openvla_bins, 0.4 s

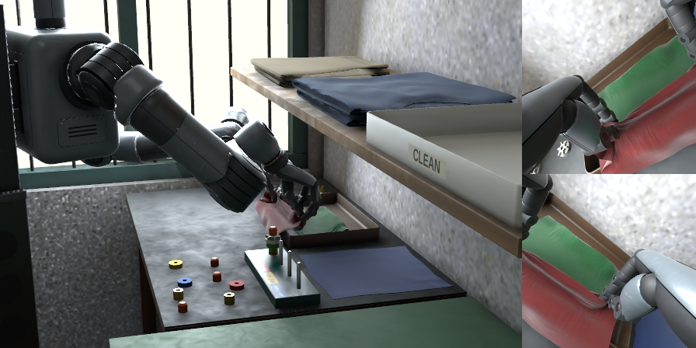R 90 92 1878, 2 96 27, 97 -9 24, 0, tips 10 49 118, 23 45 123, 6 63 124, -13 49 121. L 48 57 2027, 4 97 25, -97 10 -23, 0, tips 17 -34 122, 23 -47 124, 6 -47 124, -13 -48 121. Base. Camera 633, -1 -97 -26

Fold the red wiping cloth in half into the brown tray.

153 132 135 127 127 132 0 128 128 128 128 128 128 128 128 128 128 128 128 152 131 136 127 127 133 0 128 128 128 128 128 128 128 128 128 128 128 128 128 128 128
